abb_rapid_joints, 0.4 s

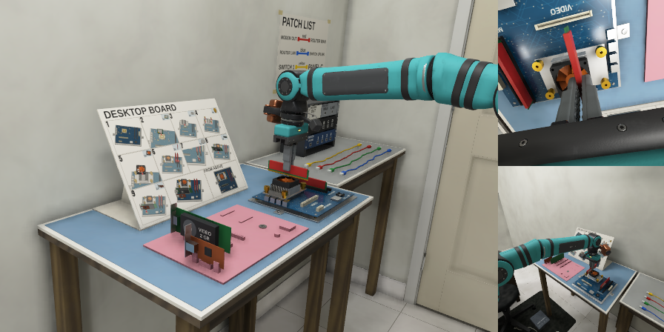R joints 10 23 76 0 81 -9, 872 -144 909, 0 1 -100, 2 100 1, 5. Base. Camera 332 849 1225, 54 -79 -28, -82 -57 6
MoveAbsJ [10.2,22.6,75.6,0.4,81.3,-9.3], vmax, fine, tool0;
g_MoveTo 5.1;
Set_base [0.0,0.0,0.0];

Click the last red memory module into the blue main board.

MoveAbsJ [19.2,26.0,72.1,0.0,81.5,-17.8], vmax, fine, tool0;
g_MoveTo 0.1;
Set_base [0.1,-0.1,0.0];
